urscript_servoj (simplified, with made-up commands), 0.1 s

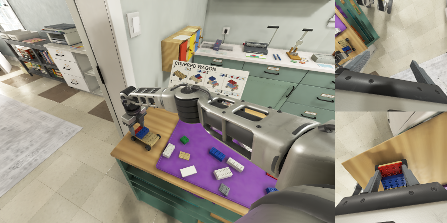R joints 73 0 -97 31 -93 72 1, 573 -71 50, 0 0 -100, 53 -85 0, 56. L joints 132 64 -102 109 -64 108 -132, 356 291 423, 0 0 -100, 0 100 0, 110. Torso joints 461. Base. Head -24 42. Camera 113 -34 561, 68 -30 -67, -41 -91 0
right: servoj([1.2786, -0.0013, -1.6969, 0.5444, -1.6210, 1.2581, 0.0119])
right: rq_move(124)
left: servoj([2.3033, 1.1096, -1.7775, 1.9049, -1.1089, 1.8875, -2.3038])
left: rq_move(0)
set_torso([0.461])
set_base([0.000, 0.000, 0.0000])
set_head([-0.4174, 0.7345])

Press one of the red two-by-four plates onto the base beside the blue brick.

right: servoj([1.2857, 0.0184, -1.7019, 0.5902, -1.6254, 1.2572, 0.0391])
right: rq_move(99)
left: servoj([2.3064, 1.1091, -1.7757, 1.9026, -1.1063, 1.8914, -2.3041])
set_torso([0.460])
